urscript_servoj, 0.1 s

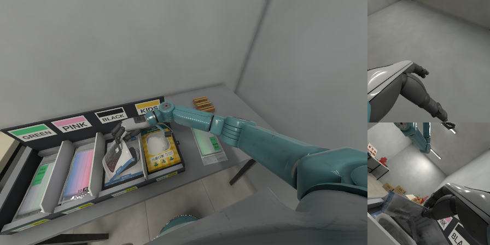R joints 60 13 -67 66 138 -50 -91, 471 117 145, -7 74 -67, -11 67 74, 0, tips 15 40 125, 21 54 124, 5 51 122. L joints 140 62 -23 134 69 -115 136, 207 298 752, 83 -50 24, -45 -86 -24, 96, tips 15 12 123, 21 -106 124, 4 -106 125. Torso joints 340. Base. Head -20 48. Camera 131 -27 555, 63 -23 -74, -34 -94 0
servoj([1.0417, 0.2205, -1.1656, 1.1514, 2.4087, -0.8731, -1.5943]) # right
rq_move(255) # right
set_thumb([0.015, 0.040, 0.125]) # right
set_index([0.021, 0.054, 0.124]) # right
set_middle([0.005, 0.051, 0.122]) # right
servoj([2.4413, 1.0812, -0.4092, 2.3435, 1.2004, -2.0106, 2.3703]) # left
rq_move(0) # left
set_thumb([0.015, 0.012, 0.123]) # left
set_index([0.021, -0.106, 0.124]) # left
set_middle([0.004, -0.106, 0.125]) # left
set_torso([0.340])
set_base([0.000, 0.000, 0.0000])
set_head([-0.3488, 0.8375])

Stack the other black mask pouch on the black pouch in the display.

servoj([1.0809, 0.2304, -1.2211, 1.1664, 2.3606, -0.8452, -1.5196]) # right
set_thumb([0.015, 0.047, 0.124]) # right
set_index([0.021, 0.050, 0.123]) # right
set_middle([0.004, 0.050, 0.122]) # right
set_base([0.000, 0.000, -0.0001])
set_head([-0.3473, 0.8389])
